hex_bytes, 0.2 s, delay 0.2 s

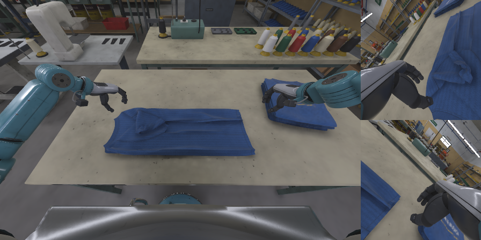R 376 380 351, 0 100 9, 0 -9 100, 36, tips 15 21 124, 21 72 125, 4 72 125. L -285 406 376, 0 100 -1, -60 -1 -80, 51, tips 15 -14 125, 21 -80 125, 4 -80 125. Base. Head 0 54. Camera 531, 0 81 58, 100 0 0

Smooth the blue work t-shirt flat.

8008008008008008009FE8008008008008008008008008008257978407FF7FF96D75E800800800800800800800800800800800800800800
